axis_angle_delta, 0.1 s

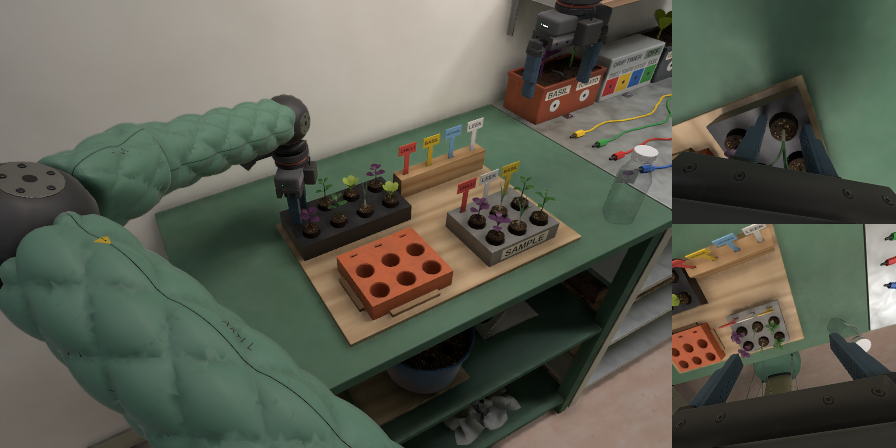R 700 -241 298, 0 0 -100, 0 -100 0, 110. L 851 214 63, -1 0 -100, 87 -50 -1, 42. Camera 124 388 670, 71 -25 -66, -38 -92 -6

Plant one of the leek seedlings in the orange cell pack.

right position: 0.0 0.0 0.0; rotation: -0.43 -0.90 0.01 0.1
left position: 0.0 0.0 0.0; gripper: 2.8
